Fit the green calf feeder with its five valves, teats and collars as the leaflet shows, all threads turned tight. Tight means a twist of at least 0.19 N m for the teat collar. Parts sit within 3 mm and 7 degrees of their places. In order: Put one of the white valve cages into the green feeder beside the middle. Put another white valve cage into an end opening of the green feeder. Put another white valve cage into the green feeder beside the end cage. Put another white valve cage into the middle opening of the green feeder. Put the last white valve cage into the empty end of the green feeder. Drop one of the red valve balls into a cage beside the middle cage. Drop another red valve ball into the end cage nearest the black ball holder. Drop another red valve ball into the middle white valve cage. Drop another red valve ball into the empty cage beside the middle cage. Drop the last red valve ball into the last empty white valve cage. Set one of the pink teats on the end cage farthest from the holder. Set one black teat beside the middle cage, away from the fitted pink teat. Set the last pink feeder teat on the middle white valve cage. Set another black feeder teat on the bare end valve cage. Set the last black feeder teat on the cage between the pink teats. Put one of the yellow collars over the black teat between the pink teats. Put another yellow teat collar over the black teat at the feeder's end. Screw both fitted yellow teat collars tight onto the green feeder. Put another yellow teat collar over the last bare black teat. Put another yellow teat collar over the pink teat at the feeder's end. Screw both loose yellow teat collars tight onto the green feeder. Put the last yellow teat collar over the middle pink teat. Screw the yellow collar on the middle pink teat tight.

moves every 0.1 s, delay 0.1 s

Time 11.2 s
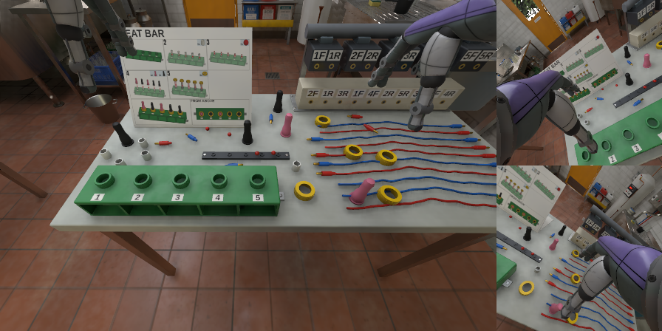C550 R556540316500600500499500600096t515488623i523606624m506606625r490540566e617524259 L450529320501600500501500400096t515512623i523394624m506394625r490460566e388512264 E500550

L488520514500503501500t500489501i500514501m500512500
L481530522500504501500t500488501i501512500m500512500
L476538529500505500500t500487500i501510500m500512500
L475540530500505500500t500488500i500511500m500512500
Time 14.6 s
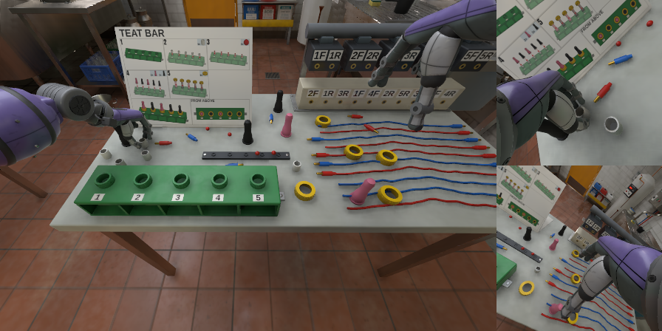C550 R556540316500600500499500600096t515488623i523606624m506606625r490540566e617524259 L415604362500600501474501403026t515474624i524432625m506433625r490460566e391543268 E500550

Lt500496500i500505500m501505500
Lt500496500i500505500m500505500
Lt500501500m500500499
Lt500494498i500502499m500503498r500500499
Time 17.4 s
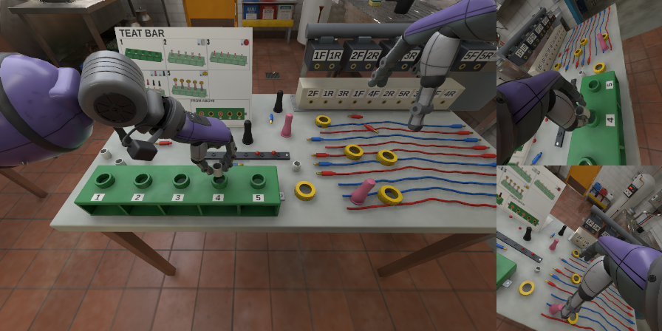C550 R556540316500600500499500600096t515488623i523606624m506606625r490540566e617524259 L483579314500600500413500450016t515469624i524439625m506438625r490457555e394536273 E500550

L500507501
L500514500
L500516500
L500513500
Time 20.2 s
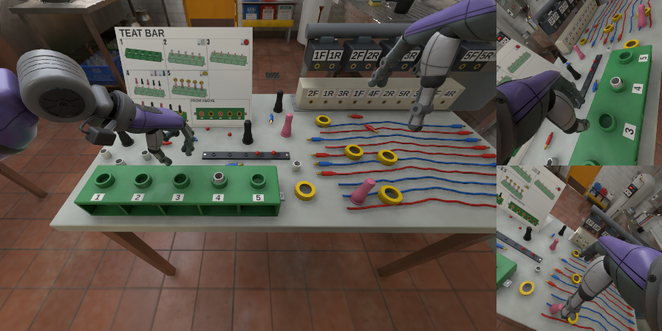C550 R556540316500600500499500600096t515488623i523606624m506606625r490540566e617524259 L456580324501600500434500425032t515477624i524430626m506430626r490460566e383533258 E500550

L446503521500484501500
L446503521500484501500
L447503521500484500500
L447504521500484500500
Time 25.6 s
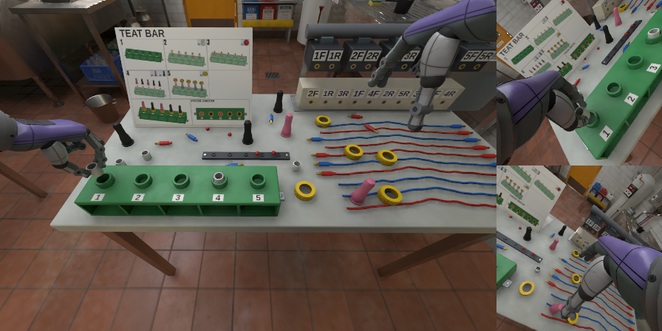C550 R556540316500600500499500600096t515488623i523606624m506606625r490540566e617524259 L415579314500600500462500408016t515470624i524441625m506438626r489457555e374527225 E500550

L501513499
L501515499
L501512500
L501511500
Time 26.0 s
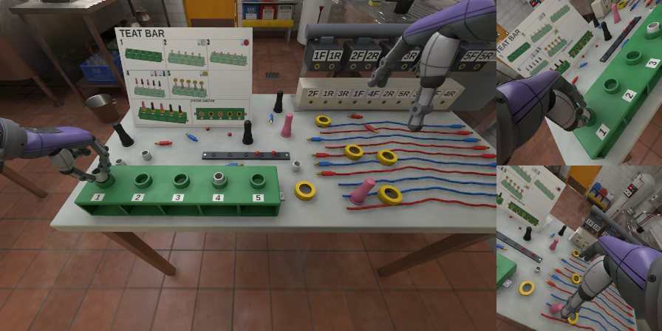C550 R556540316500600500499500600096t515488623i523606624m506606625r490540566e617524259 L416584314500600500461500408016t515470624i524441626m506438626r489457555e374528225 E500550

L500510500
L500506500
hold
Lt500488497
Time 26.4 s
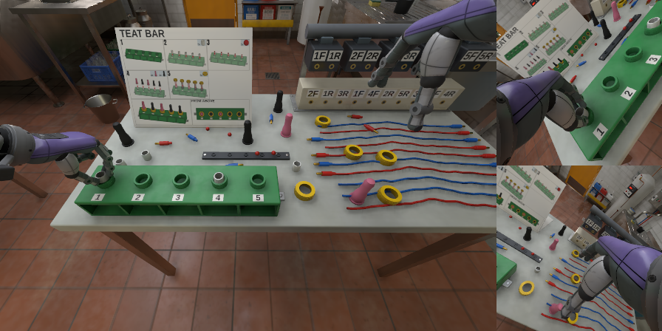C550 R556540316500600500499500600096t515488623i523606624m506606625r490540566e617524260 L416587314500600500462500408016t515471624i524441625m506438625r489457555e374528226 E500550

Lt500486496i499505498m500507497
Lt500489497i499504499m500505498
Lt501496499i500501499m500502499
Lt501501500i500499500m500499500
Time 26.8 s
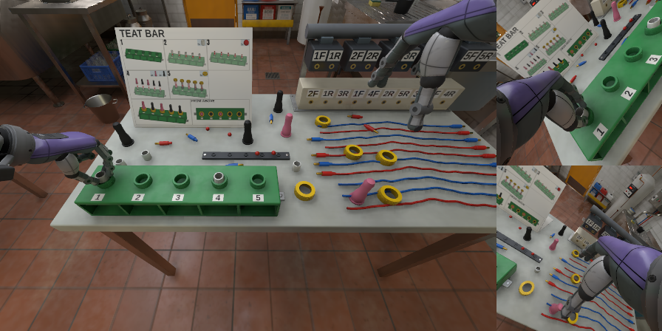C550 R556540316500600500499500600096t515488623i523606624m506606625r490540566e617524260 L416587314500600500462500408016t515471624i524441625m506438625r489457555e374528226 E500550

Lt501501500i500498500m500499500
Lt500501500i500497501m500498501
Lt500502500i500496501m500497501
Lt500505499i500491500m500492500r500501502
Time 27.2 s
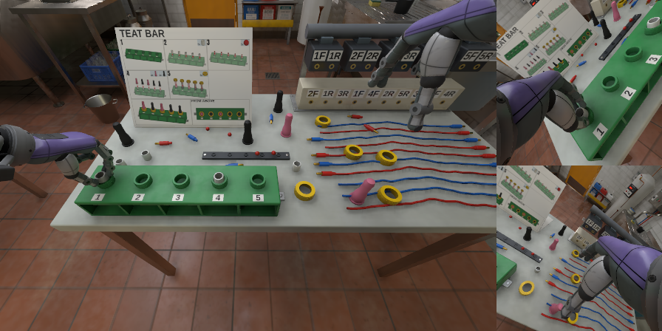C550 R556540316500600500499500600096t515488623i523606624m506606625r490540566e617524260 L416587314500600500462500408019t515473625i524441625m506438625r489457555e374528226 E500550

Lt500506500i500487500m500489500r500501505
L500500501500501500500t500503500i500491500m500489500r501503506
L499489503500505500500t500499500i500497500m500496500r501502506
L497480508500511500500m500501500r500501505
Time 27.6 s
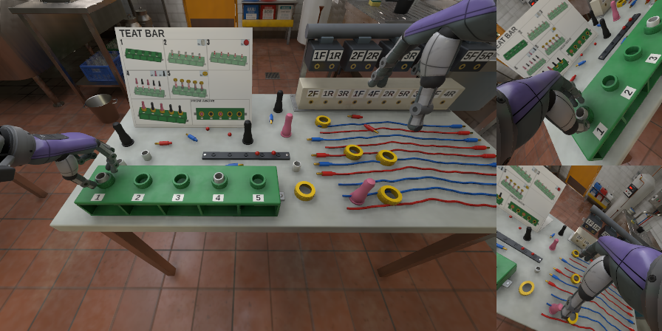C550 R556540316500600500499500600096t515488623i523606624m506606625r490540566e617524259 L416587314500600500460500408036t515478624i524429625m506427625r490460561e374528226 E500550

L491488523500518500500t500499500i500501500m500503500r500500504
L486504539500522500500
L484517547499523500500
L483521546500523500500e515515554
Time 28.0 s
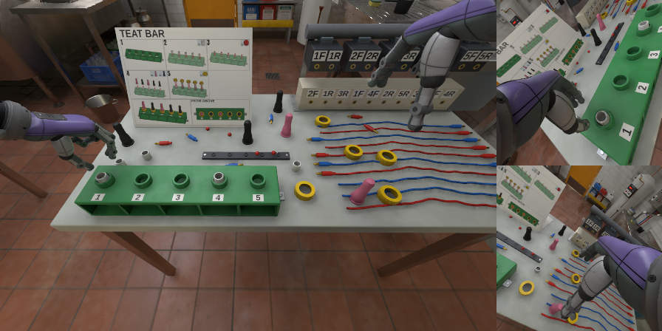C550 R556540316500600500499500600096t515488623i523606624m506606625r490540566e617524260 L411584326500600500438500421033t515477624i524429625m506429625r490460566e375530235 E500550

L486518536500519500500e516511545
L489513527501514500500e514507533
L494508515501508501500
hold
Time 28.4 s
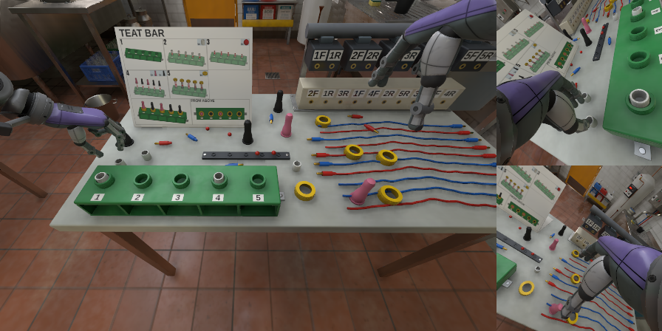C550 R556540316500600500499500600096t515488623i523606624m506606625r490540566e617524259 L406591339501600499421500439033t515477624i524430625m506430625r490460566e381535253 E500550

hold
hold
L499510500
L499521500
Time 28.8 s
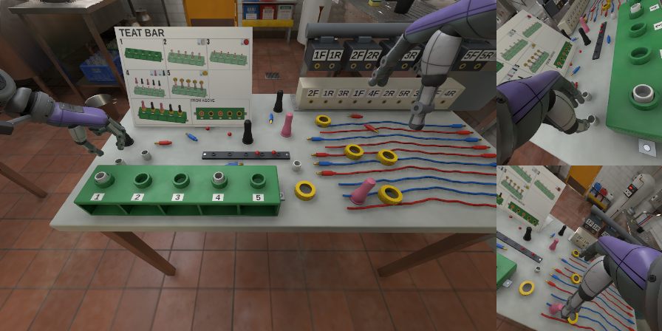C550 R556540316500600500499500600096t515488623i523606624m506606625r490540566e617524260 L406591340500600500420500439033t515477624i524430625m506430625r490460566e382535255 E500550

L500525500
L501523500
L500519500
L499514500500499500500
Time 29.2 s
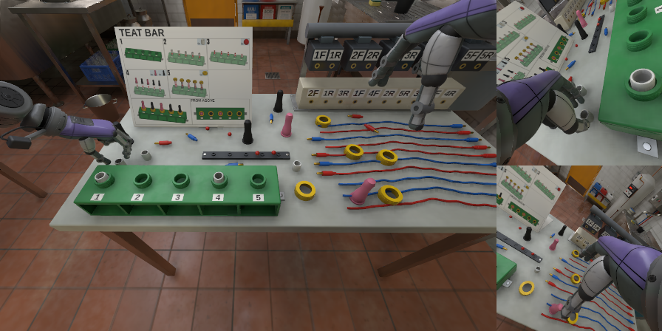C550 R556540316500600500499500600096t515488623i523606624m506606625r490540566e617524260 L406601340500600500420500439033t515477624i524430625m506430625r490460566e382539256 E500550

L500508500
hold
hold
hold
Lt500496500i500505500m500504500
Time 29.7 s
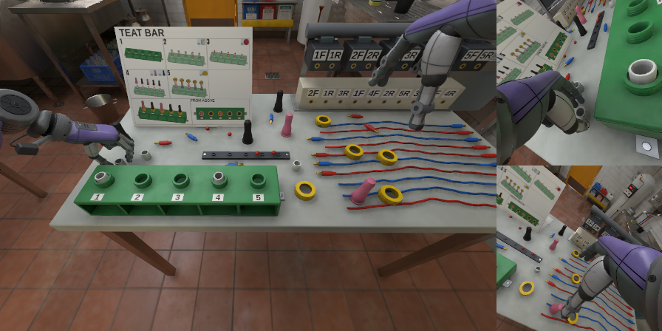C550 R556540316500600500499500600096t515488623i523606624m506606625r490540566e617524260 L406604340500600500421500439033t515477624i524430625m506430625r490460566e383540256 E500550

hold
Lt500496500i500505500m500504500
Lt500496500i500505500m500504500
Lt500496500i500505500m500504500
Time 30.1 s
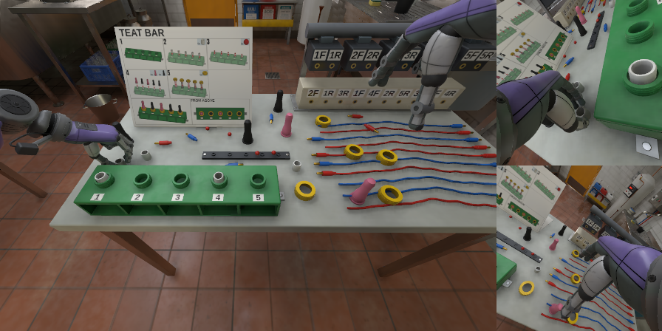C550 R556540316500600500499500600096t515488623i523606624m506606625r490540566e617524260 L406603340500600500421500439023t515473624i524435625m506434625r490460566e383540256 E500550

Lt500496500i500505500m500504500
Lt500501500i500501500m500504500
Li500499500m500502500
Lt500494498i499503499m500501499
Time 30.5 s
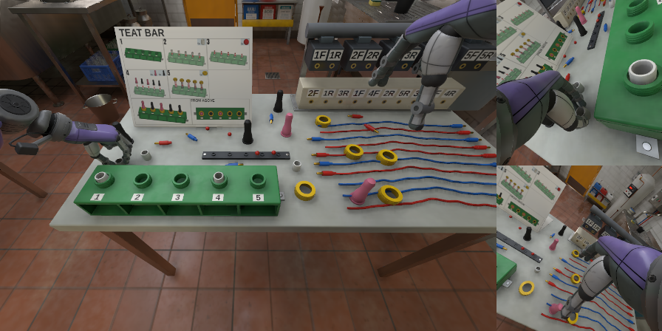C550 R556540316500600500499500600096t515488623i523606624m506606625r490540566e617524260 L406603340500600500421500439019t515472625i524438626m506438625r490460566e383540256 E500550

L500498500t501487497i499506498m500502498r500500497
L500487500t501490498i499505499m500502499
L501474499t501491498i499505499m500503499r500500497
L506462495t501491498i499506498m500504499r500500497
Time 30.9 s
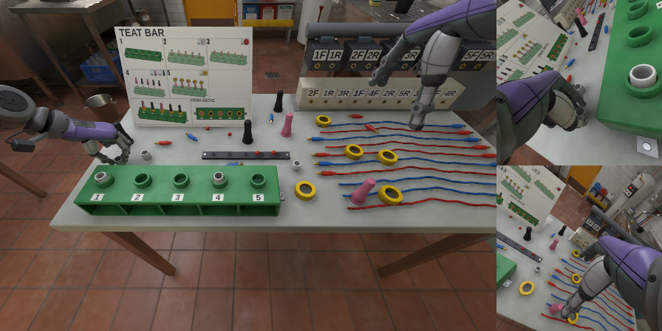C550 R556540316500600500499500600096t515488623i523606624m506606625r490540566e617524259 L406600340500600500421500439017t515469624i524438626m506437625r490460563e383539256 E500550

L512455490i499507498m500505498
L521458482t501490497r500500497
L530467475t502489497r500499497
L537480470t502487497i499507498m500505498e491488478
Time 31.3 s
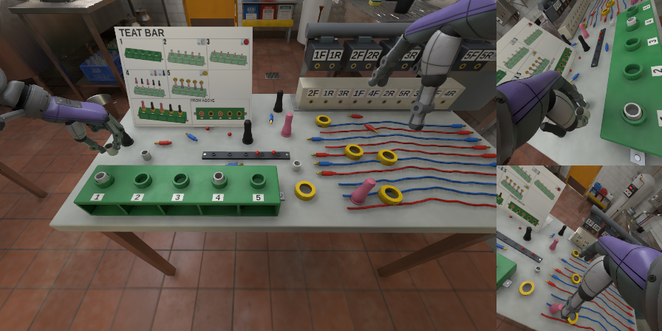C550 R556540316500600500499500600096t515488623i523606624m506606625r490540566e617524260 L413583334500600500421500439016t515470624i524439626m506438625r490460560e380534251 E500550

L540489467t502486496i499508497m500506498r500499498
L542495466r500499498
L539498468
L532499473500500499500
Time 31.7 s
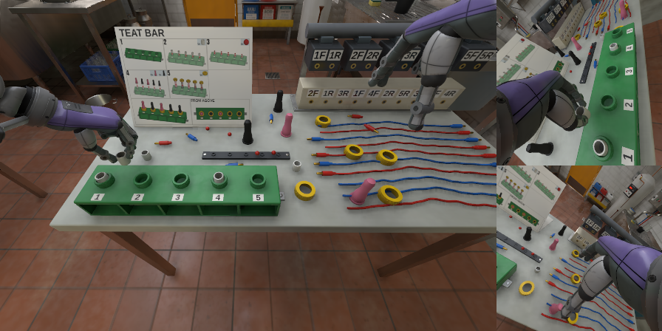C550 R556540316500600500499500600096t515488623i523606624m506606625r490540566e617524260 L429579321500600500421500439016t515469624i524439625m507438625r490458557e377531243 E500550

L525500479r500499499
L513500489
hold
hold
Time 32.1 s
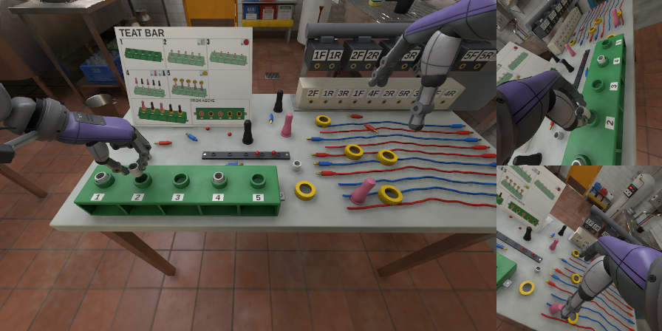C550 R556540316500600500499500600096t515488623i523606624m506606625r490540566e617524260 L438579314500600500421500439016t515469624i524439625m507438625r490457556e376530240 E500550

hold
L501507500
L501513500
L501514501
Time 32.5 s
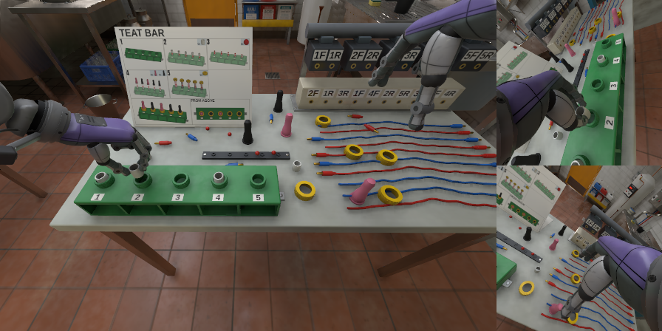C550 R556540316500600500499500600096t515488623i523606624m506606625r490540566e617524260 L438581314500600500421500439016t515469624i524439625m507438625r490457556e376531240 E500550

L500512501
L500511500
L500510499
L500506500
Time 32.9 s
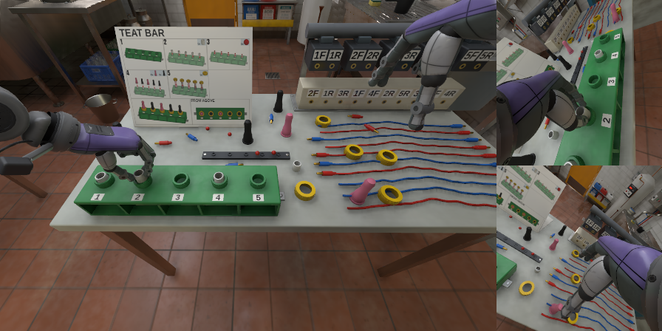C550 R556540316500600500499500600096t515488623i523606624m506606625r490540566e617524260 L438586314500600500421500439016t515470624i524440625m507438625r490457556e376532241 E500550

hold
hold
Lt501493498i499503499m500503499
Lt500501500i500501500m500501500
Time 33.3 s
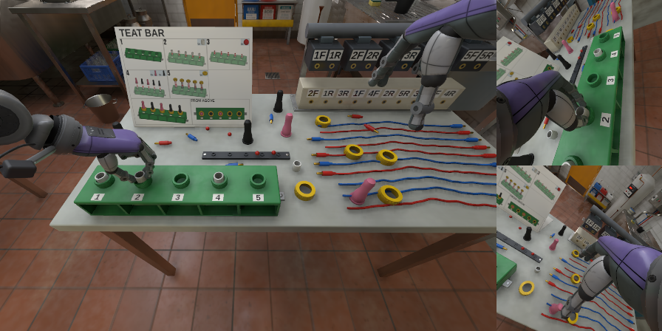C550 R556540316500600500499500600096t515488623i523606624m506606625r490540566e617524260 L438586314500600500421500439016t515470624i524440625m507438625r490457556e376532241 E500550

Li500499500m500499500
Lt500501500i500498500m500498500
Lt500501500i500497500m500497500
Lt500502500i500497500m500497500
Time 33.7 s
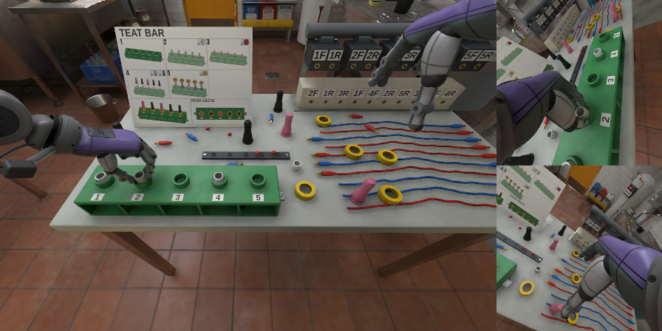C550 R556540316500600500499500600096t515488623i523606624m506606625r490540566e617524260 L438586314500600500421500439020t515472624i524438625m507437625r490457556e376532240 E500550

Lt500505500i500493500m500492500r500501504
L500498501t501504500i500493500m500491500r500503506
L499489503500499500500m500495500r500502507
L496479509500498500500m500499500r500501506
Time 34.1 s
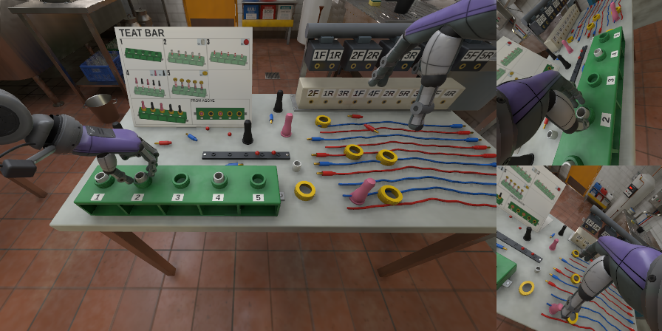C550 R556540316500600500499500600096t515488623i523606624m506606625r490540566e617524260 L438586314500600500421500439032t515477624i524431625m507429625r490459560e376532241 E500550

L488482525500497500500m500501500
L481492541500496500500r500500502
L478502550500496500500r500500501e511503531
L477507551500496500500r500500501e513503532
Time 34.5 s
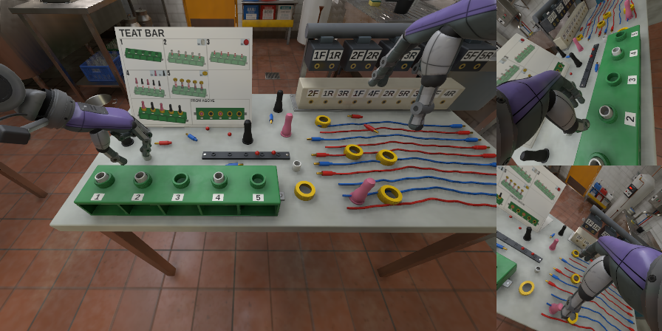C550 R556540316500600500499500600096t515488623i523606624m506606625r490540566e617524260 L432580326501600500424500435032t515477624i524430625m507429625r490460565e378532246 E500550

L478513549500496501500
L480518545500496501500
L486522532501496501500
L491523519
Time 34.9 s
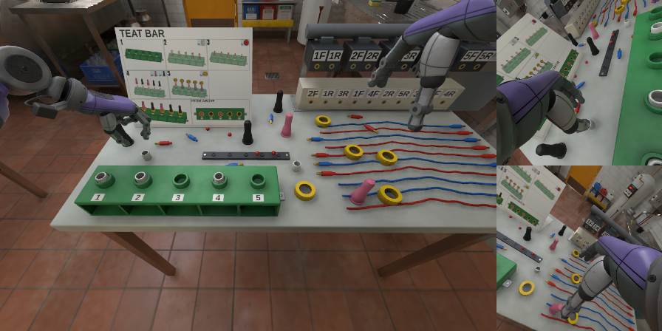C550 R556540316500600500499500600096t515488623i523606624m506606625r490540566e617524259 L424586345501600499428500431032t515477624i524430625m507429625r490460566e384535259 E500550

L495516507
hold
hold
L500500500
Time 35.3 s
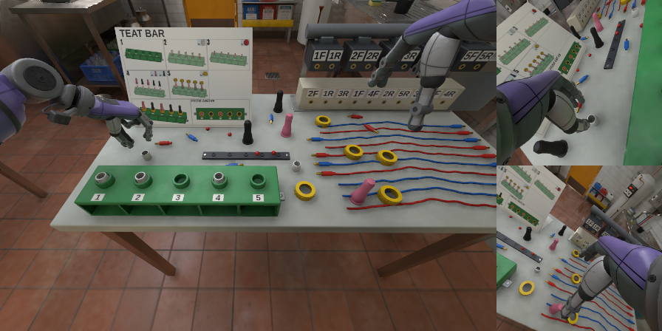C550 R556540316500600500499500600096t515488623i523606624m506606625r490540566e617524259 L422591348500600500429500430032t515477624i524430625m507429625r490460566e386538262 E500550

hold
R499501500499500501500
R496502499498500503500
R492504497497500506500
R487506495495500509500
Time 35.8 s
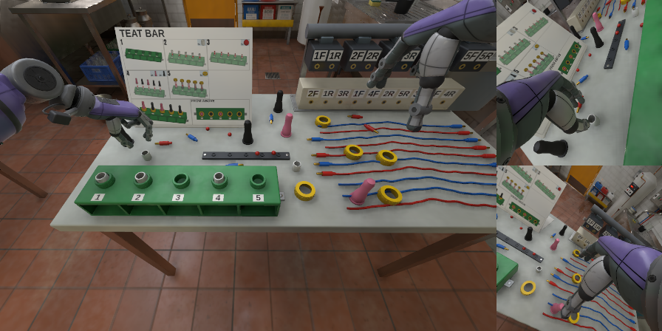C550 R556541316498600499499501600096t515488623i523606624m506606625r490540566e617524260 L422592349500600500429500430032t515477624i524430625m507429625r490460566e386538262 E500550

R483508493492501513500
R479509491489502516500
R475508488487503519500e501504499
R471507485483504523500e501503498
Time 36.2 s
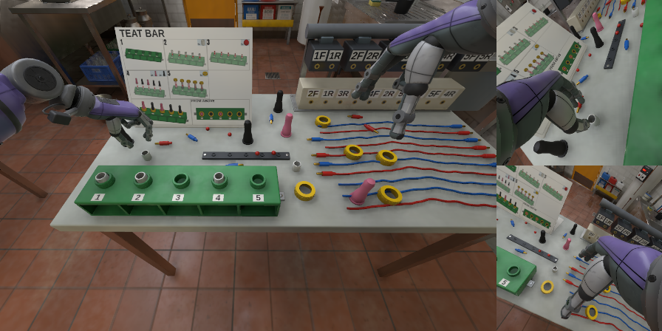C550 R548544313482598488499512599096t515488623i523606624m506606625r490540566e617526260 L422592349500600500429500430032t515477624i524430625m507429625r490460566e386538262 E500550

R468503484480505526500e502506498
R467498483478507528500e501506498
R466493483474509530500
R466486484470512532500
